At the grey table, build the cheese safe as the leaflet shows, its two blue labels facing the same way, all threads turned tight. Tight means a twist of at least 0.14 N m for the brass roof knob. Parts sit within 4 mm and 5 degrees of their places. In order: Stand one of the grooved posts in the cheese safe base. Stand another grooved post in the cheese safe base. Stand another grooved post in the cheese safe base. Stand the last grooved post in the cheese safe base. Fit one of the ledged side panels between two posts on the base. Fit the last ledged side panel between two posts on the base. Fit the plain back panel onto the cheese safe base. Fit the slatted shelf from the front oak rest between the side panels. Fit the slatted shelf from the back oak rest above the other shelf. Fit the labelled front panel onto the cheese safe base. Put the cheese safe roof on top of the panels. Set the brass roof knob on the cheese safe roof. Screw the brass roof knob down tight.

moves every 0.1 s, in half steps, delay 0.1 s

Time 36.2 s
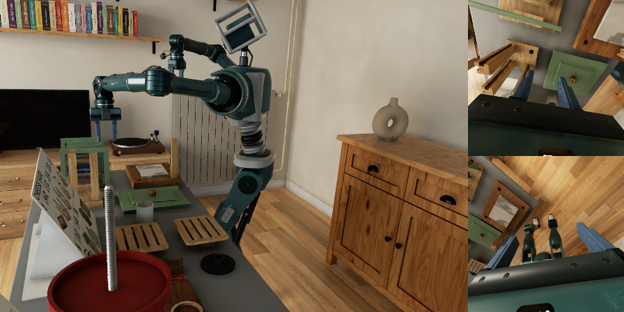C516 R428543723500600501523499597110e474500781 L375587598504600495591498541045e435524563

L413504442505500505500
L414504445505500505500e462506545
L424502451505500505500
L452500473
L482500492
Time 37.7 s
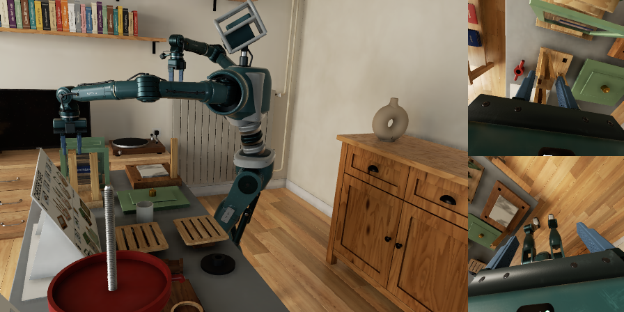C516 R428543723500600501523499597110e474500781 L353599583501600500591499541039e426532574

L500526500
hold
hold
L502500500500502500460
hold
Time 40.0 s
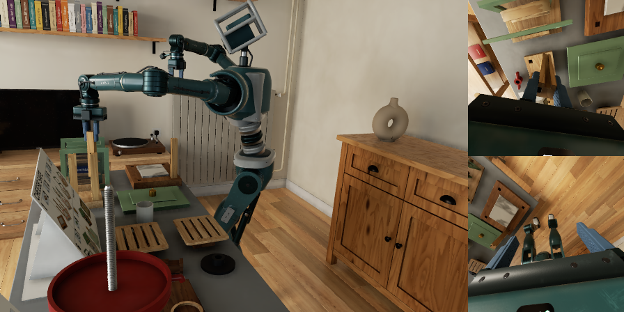C516 R428543723500600501523499597110e474500781 L369585598500600500600500492025e435525563

L545488538500540498500
L545488538500538498500
L543488539501538498500
L543490539502538500500e509490494
L545494538500538500500
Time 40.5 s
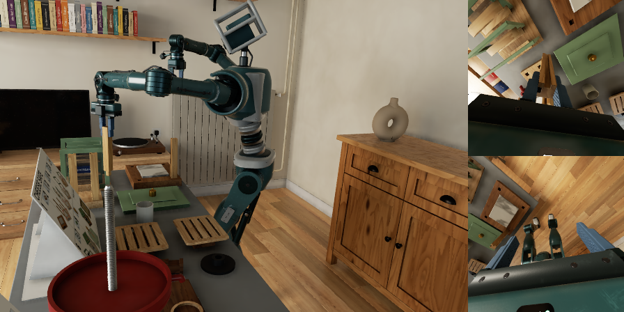C516 R428543723500600501523499597110e474500781 L381582608501600500590499457025e438523560

L545496538500538500500
L545498538500540498500
L543500539501540498500
L545504538502538500500
L545508538500538500500
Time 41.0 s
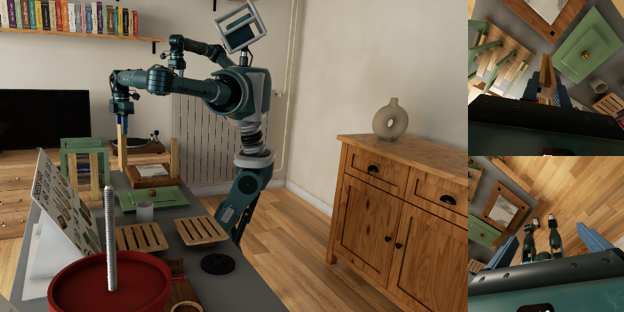C516 R428543723500600501523499597110e474500781 L392582618501600500570499428025e439523560

L545518538500538500500
L540526537500536500500
L535528530500530498500
L529524524501524498500
L518514514502514500500
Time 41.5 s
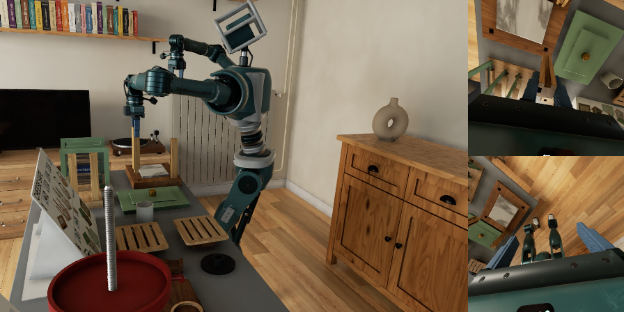C516 R428543723500600501523499597110e474500781 L403587627501600499544499410025e437525562

hold
L500500500
hold
L500502500
L498514499e497496505
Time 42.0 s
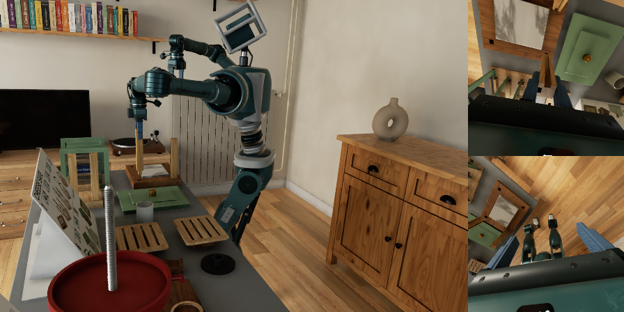C516 R428543723500600501523499597110e474500781 L404589628501600500541500409025e437525562

L498528499
L498528499
L498524499
L500520500
L500520500
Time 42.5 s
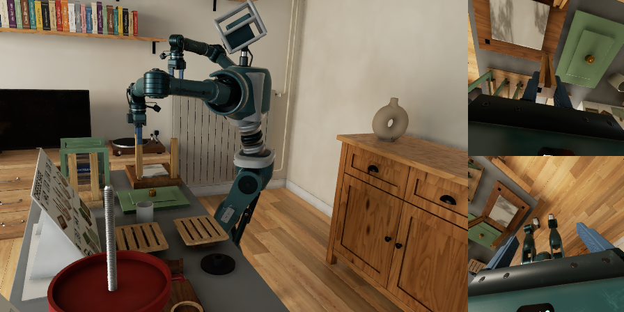C516 R428543723500600501523499597110e474500781 L404595628501600500541500409025e436526562

L500524500
L500528500
L500520500
hold
hold
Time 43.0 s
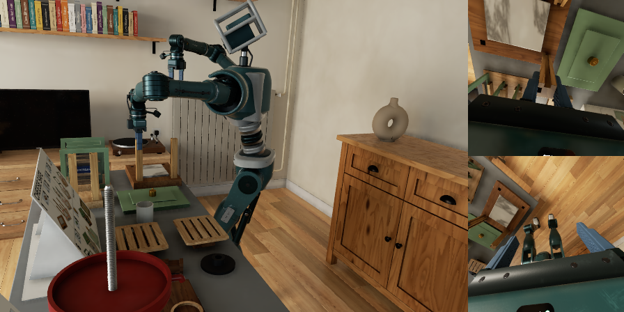C516 R428543723500600501523499597110e474500781 L404600628501600500541500409025e435528563

hold
L500502498500500500510
hold
hold
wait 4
L500470502500500500506
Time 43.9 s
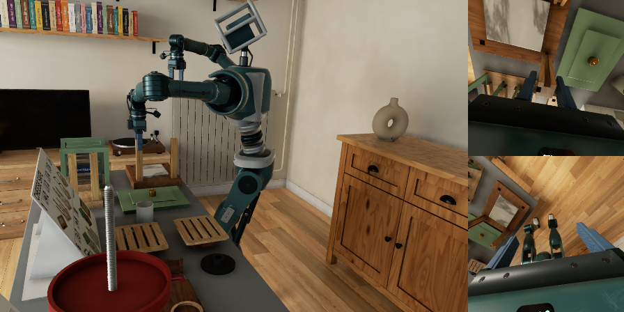C516 R428543723500600501523499597110e474500781 L404600628501600500541500409035e435528562

L500440498500500500510
L490428484500500498500
L480438462501500496500
L465464437503500495500
L454490417502500493500e529504474
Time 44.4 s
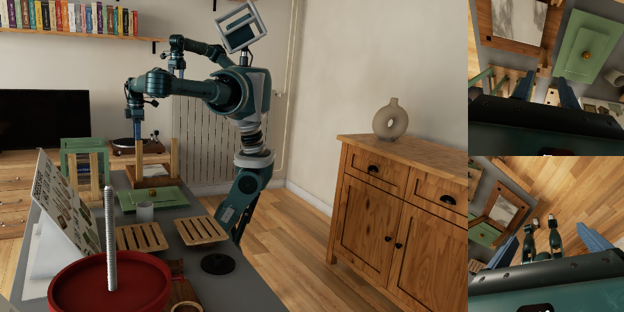C516 R428543723500600501523499597110e474500781 L401586622502600501541500409045e440525558

L449504406504500491500e524506480
L447504404504500491500e520508482
L449506406502500493500e514510488
L450504408502500493500e503504497
L450504408502500493500
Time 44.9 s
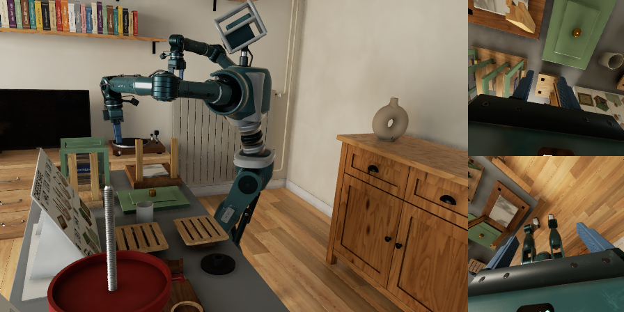C516 R428543723500600501523499597110e474500781 L388587598510599504541500409045e444527555

L450504408502500493500
L454504415502500493500
L461502429500500494500
L477502458
hold
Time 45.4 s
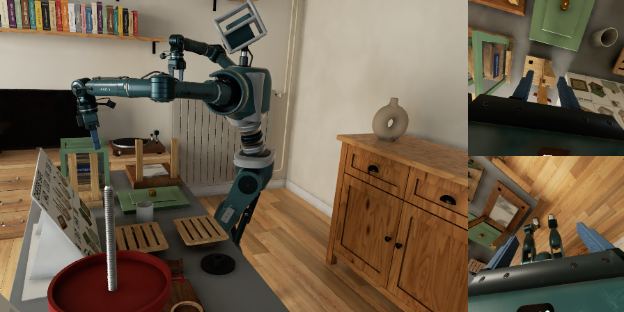C516 R428543723500600501523499597110e474500781 L376588577517598507541500409045e440528558

hold
hold
L498518500500500502494
L498538500
L500546498
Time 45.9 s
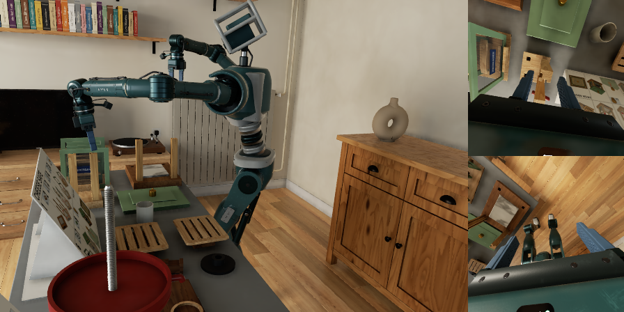C516 R428543723500600501523499597110e474500781 L376590576516599507541500409040e440530558

L500544500
L500544500e497508503
L500540500e497506503
L500524500e497502503
hold
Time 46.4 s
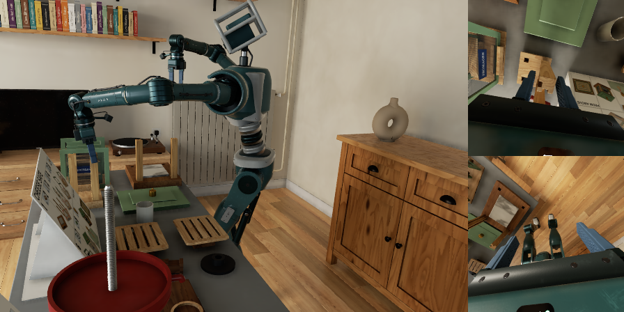C516 R428543723500600501523499597110e474500781 L376601576516598507541500409039e439532558

hold
L500498500500500500460
L500500500
hold
hold
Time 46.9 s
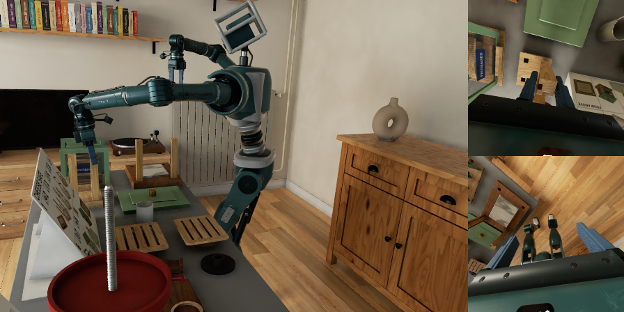C516 R428543723500600501523499597110e474500781 L376602576516598507541500409025e439532558

hold
hold
L500476500
L500452502
L502434510500496500500
L507428521500492500500
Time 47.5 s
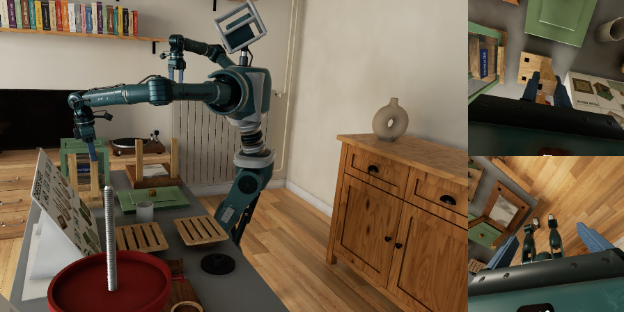C516 R428543723500600501523499597110e474500781 L376595576516599507541500409025e440530558

L517424543500482500500
L525424566500474500500
L530424577500470500500e506474499
L530424579502470500500e501470504
L530424579502470500500
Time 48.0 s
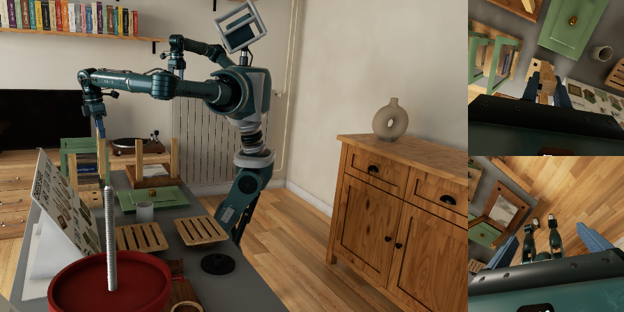C516 R428543723500600501523499597110e474500781 L381575591513599510558500419025e443523556

L530424579501470498500
L528426578500470498500
L528426578500468500500
L529426581500468500500
L531430583502468500500e486460526
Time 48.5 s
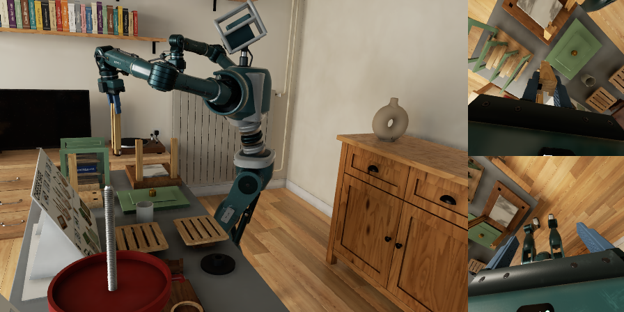C516 R428543723500600501523499597110e474500781 L389555612510599513578500438025e440516560

L532446587502466500500e487460528
L534466593502462500500e485466531
L535490596500462500500e481474532
L534508594500462500500e480478534
L536530592502462500500e480484534
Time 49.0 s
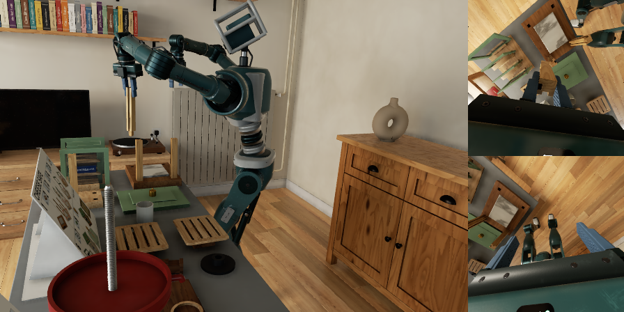C516 R428543723500600501523499597110e474500781 L398546636505599515594500466025e436508569

L533548589502464500500e478490535
L532562585502466500500e473494540
L529570581502466500500e470496545
L528572579502468500500e470496551
L530572579500468500500
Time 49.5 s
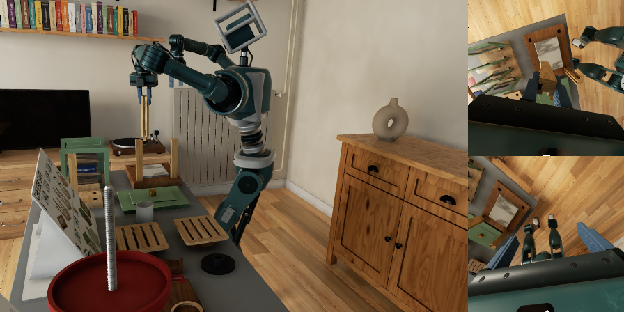C516 R428543723500600501523499597110e474500781 L406560658500599516600500498025e429505580

L530572579500468500500
L528572579502468500500
L528572579502468500500e469502582
L528570578500468500500e474502591
L526564572500470502500e479506588
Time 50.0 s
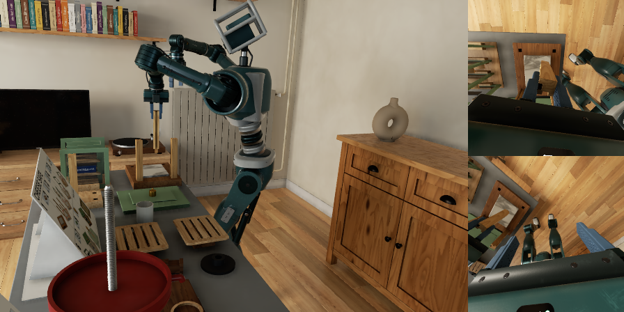C516 R428543723500600501523499597110e474500781 L414579679496599516596500526025e421506601

L522554561502476501500e486510574
L513532536502486500500
L503510512
L500500500500498500500
hold
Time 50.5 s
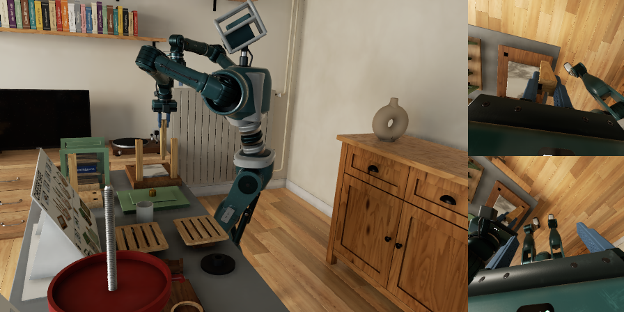C516 R428543723500600501523499597110e474500781 L418588690493599515592500540025e419507611

L500500500
L500502500
L500516500
L500528500
L500530500
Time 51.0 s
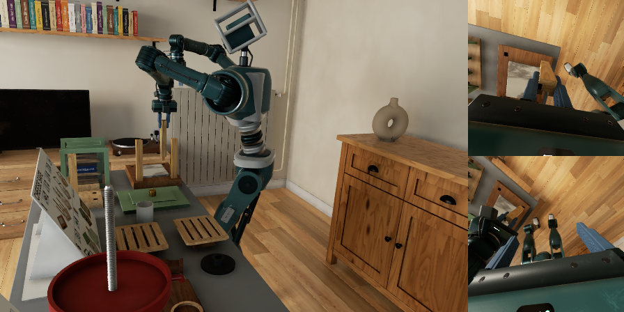C516 R428543723500600501523499597110e474500781 L418590690493599515591500541025e418509612

L500522500
L500520500
L500520500
L500526500
L500528500
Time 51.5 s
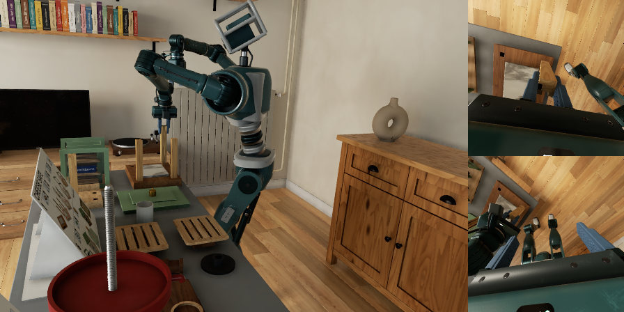C516 R428543723500600501523499597110e474500781 L418597690494599515591500541025e417512613

L500520500
hold
hold
L498504500500500500510
hold
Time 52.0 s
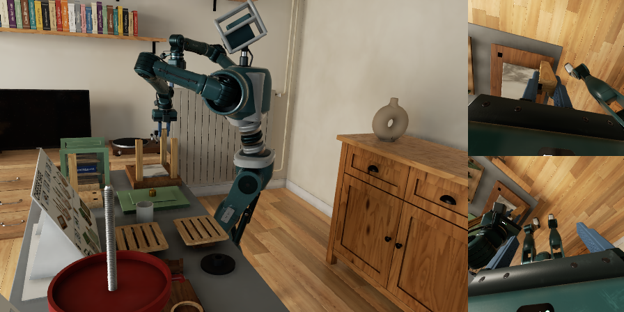C516 R428543723500600501523499597110e474500781 L418599690493599515591500541025e417513614

hold
hold
L502500500
hold
L500500500
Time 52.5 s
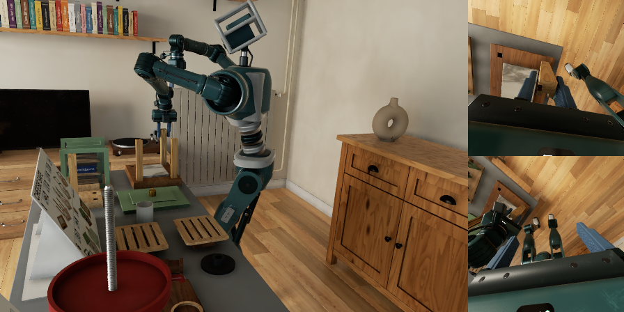C516 R428543723500600501523499597110e474500781 L418600690493599515591500541035e416514614

hold
hold
L500470500500500500506e507480494
L499440496500500500510e513466484
L491428482500494498500e514464466
L479438458499484496500e516472449
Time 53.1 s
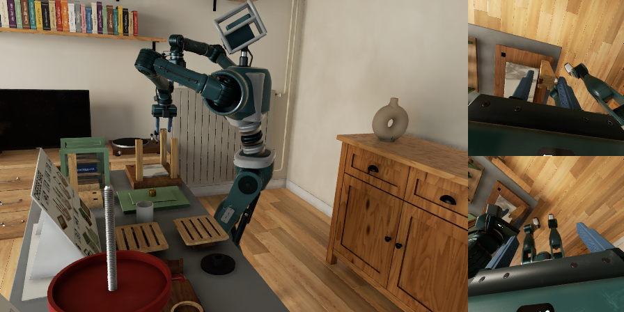C516 R428543723500600501523499597110e474500781 L417590688493599515591500542045e418508610

L464464431499474496500e515486430
L455490410499468494500e516500417
L452502401498464492500e520508415
L452502401498462492500e524510416
L450502401499462494500e527510421
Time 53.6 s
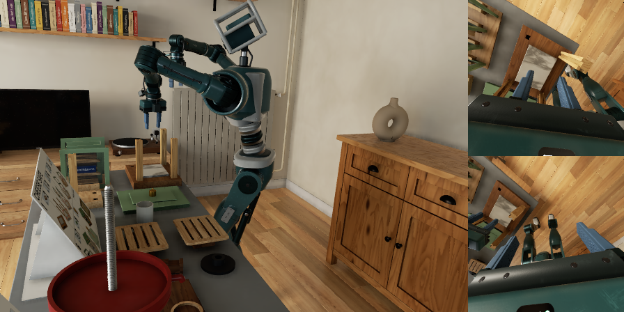C516 R428543723500600501523499597110e474500781 L406586666495599513575495566045e424508589

L450502399497462495500
L450504399497464495500
L450502401497464495500
L450502401497462495500
L452502401497462495500e528530448
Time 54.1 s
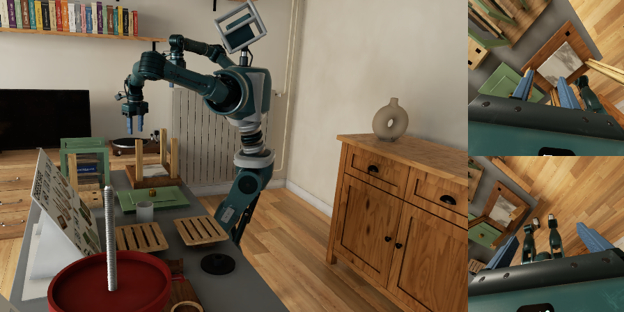C516 R428543723500600501523499597110e474500781 L392587637497600509545493589045e431513572

L452502401497464497500
L450502399497464497500
L450502401497464497500
L452502401497462497500e516526475
L450502401497462497500
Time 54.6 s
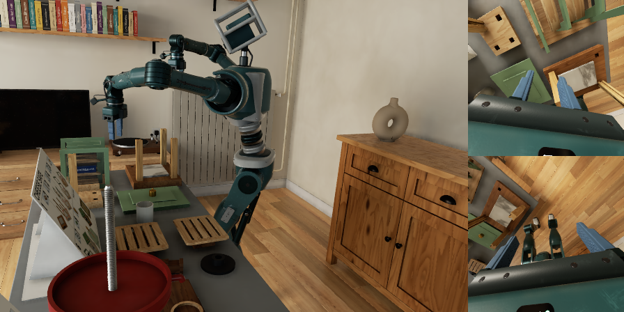C516 R428543723500600501523499597110e474500781 L379587610498600506512494599045e438520562

L450502401497462497500
L450502401495464497500
L452502401495464497500
L450502401496462499500e490500509
L450502401496462499500
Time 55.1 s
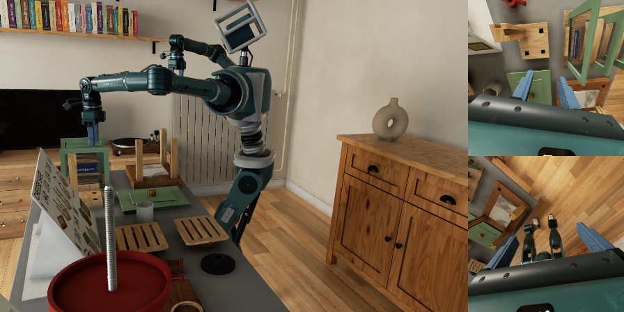C516 R428543723500600501523499597110e474500781 L368588587500600503482497598045e438523561

L451500403496464499500
L455502410496466499500
L471502443498478500500
L489500480498492500500
hold
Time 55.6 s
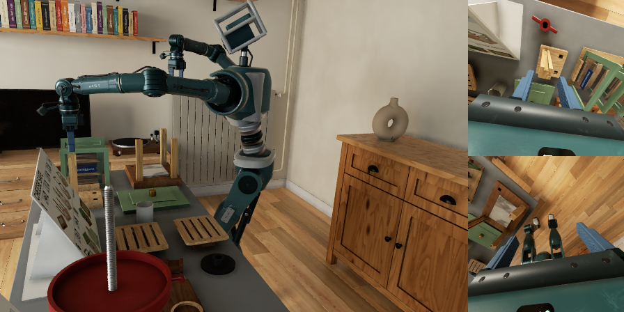C516 R428543723500600501523499597110e474500781 L359588569501600501459499591045e433525565

hold
L500520500498502500494
L500538498
L502548500
L500544500
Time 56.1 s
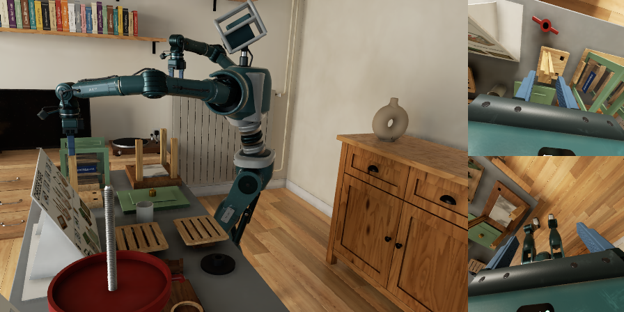C516 R428543723500600501523499597110e474500781 L359594569500600500460500592039e433527566

L500544500e493510506
L500538500
L500524500
hold
hold
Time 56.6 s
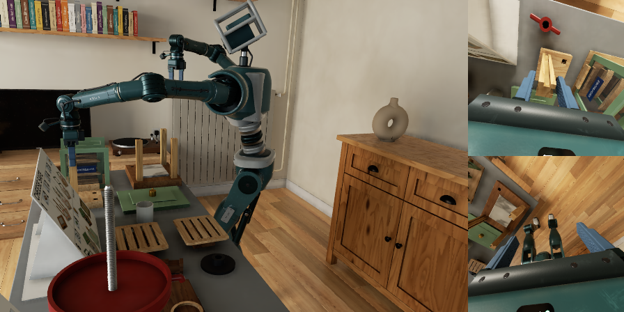C516 R428543723500600501523499597110e474500781 L359602569500600500460500592039e432529566

L500498500500500500460
hold
hold
hold
hold
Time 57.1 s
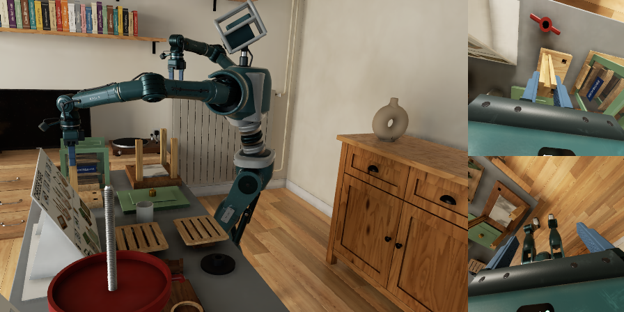C516 R428543723500600501523499597110e474500781 L359602569500600500460500592025e432529566

hold
L500476500
L500452502
L500434508500506500500
L504432517500514500500
L507440529500524500500
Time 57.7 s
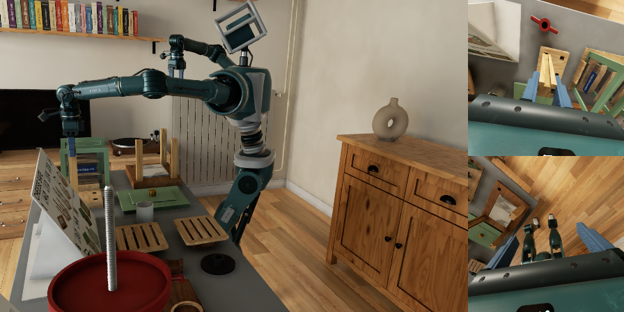C516 R428543723500600501523499597110e474500781 L359590571500600500464500593025e433525565

L510450539500532500500
L511458545500538498500
L509458545500538498500e503474505
L509458545500538500500
L511456545500538500500
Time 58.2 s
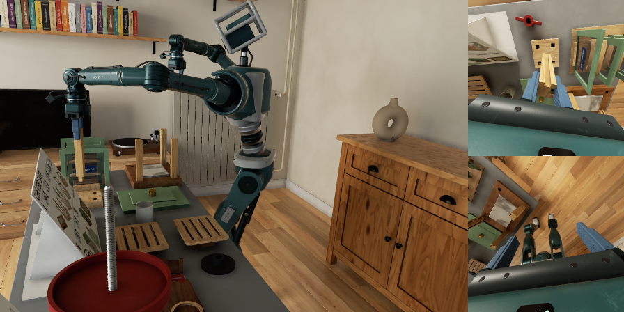C516 R428543723500600501523499597110e474500781 L362578582500600500496500600025e435519565

L511458545500538500500
L510458547500538500500
L512460547500538498500
L511458545500538498500
L511458545500538500500
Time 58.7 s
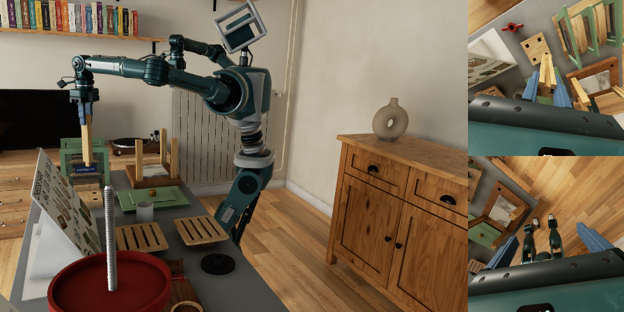C516 R428543723500600501523499597110e474500781 L365567593501600499531500595025e434515567

L509456545500538500500
L511458545500538500500e496478516
L512460547500538500500e496476517
L512464547500538500500
L511470545500538498500
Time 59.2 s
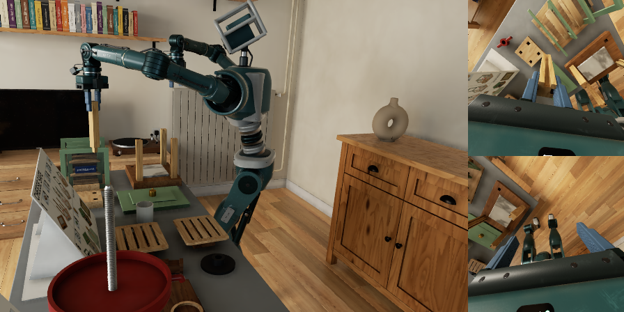C516 R428543723500600501523499597110e474500781 L368556606500600499562501579025e433510571

L509480545501538498500
L509490545500538500500
L511498545500538500500
L511500545500540500500
L511500545500538500500
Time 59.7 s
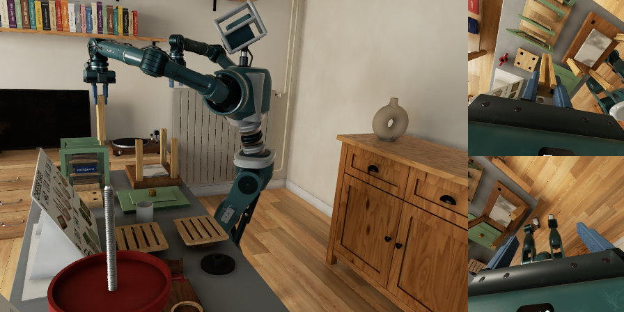C516 R428543723500600501523499597110e474500781 L370553617500600499585500552025e431509575

L511502545500538500500e492492517
L511502545500538500500e492492517
L511504545500538500500e490496517
L511512545502538500500e488502517
L511518545502538500500e488504517
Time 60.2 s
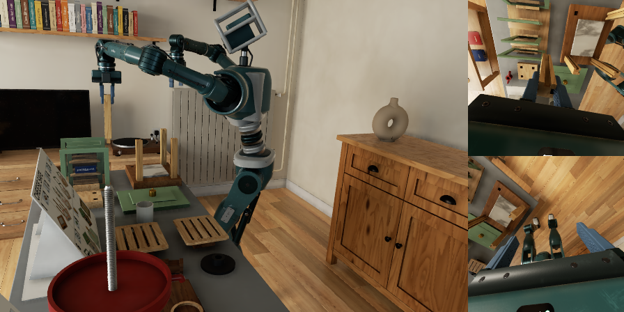C516 R428543723500600501523499597110e474500781 L373555629500600500598500520025e428508579

L511526545500538500500
L511532545500538500500
L511534545500538500500
L511534545500538500500
L511534545500540500500
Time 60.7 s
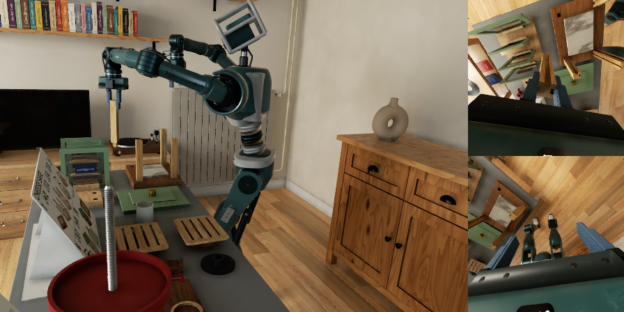C516 R428543723500600501523499597110e474500781 L376563641500600500599500485025e425511584

L511536545500538500500
L511534545500538500500e486508526
L511532545500538500500e487506528
L511534545500538500500e487508528
L511536543500538500500
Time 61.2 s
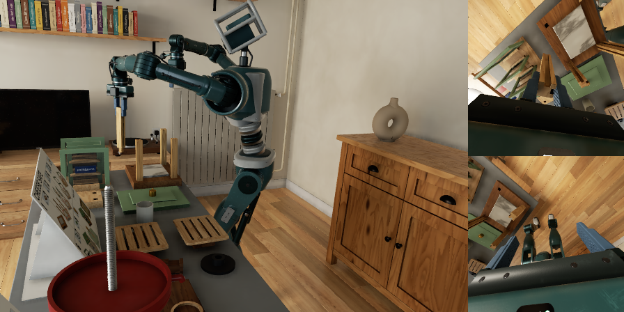C516 R428543723500600501523499597110e474500781 L379572653500600500587500451025e421513591

L511534543500538500500
L511534545500538500500
L511532545500538500500
L511534545500538500500
L511534545502538500500
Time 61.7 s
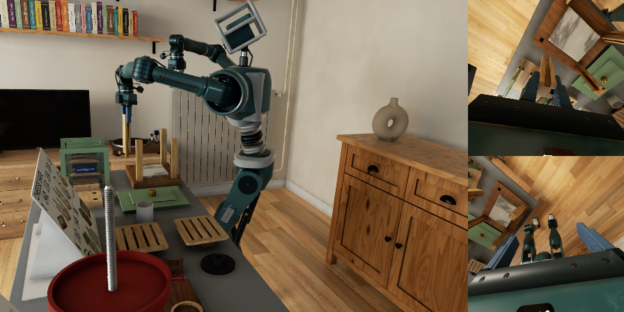C516 R428543723500600501523499597110e474500781 L382581664500600499565500424025e417518599

L509534543500538500500
L511532543500536500500e491512537
L510528539500534500500e492510535
L506518523500520500500
hold
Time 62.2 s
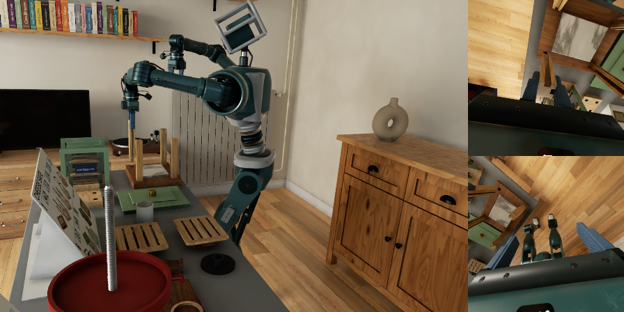C516 R428543723500600501523499597110e474500781 L384589674500600499540499409025e415522607

hold
L500500500500500500500
L500502500
L498512499501500498500
L498524499
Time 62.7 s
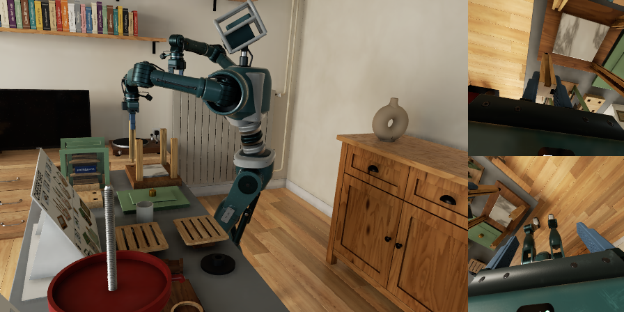C516 R428543723500600501523499597110e474500781 L384590674501600500540500408025e415523607

L498528499
L500522500
L500518500
L502520500
L500526500
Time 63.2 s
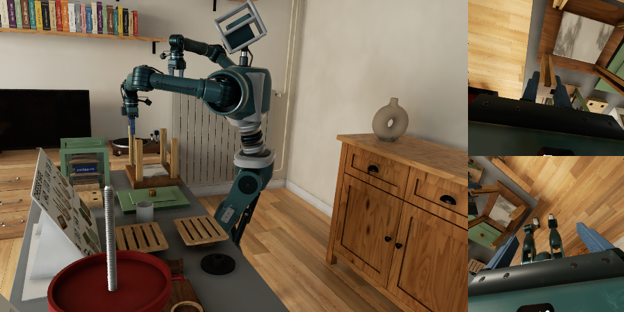C516 R428543723500600501523499597110e474500781 L384596674501600500540500409025e414526607

L500528500
L500518500
hold
L500502500
hold
L500502500500500500510
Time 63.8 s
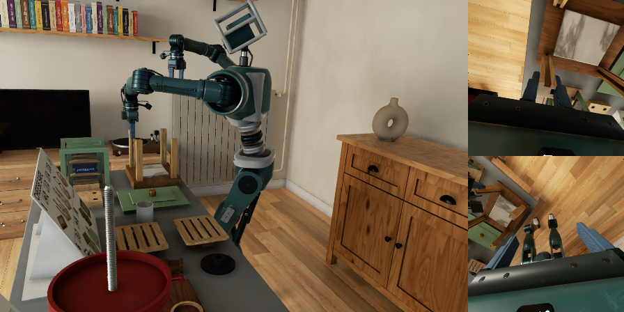C516 R428543723500600501523499597110e474500781 L384600674501600500540500409026e414528608

hold
hold
hold
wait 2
L500470500500500500506e502480500
L498442499e505466495
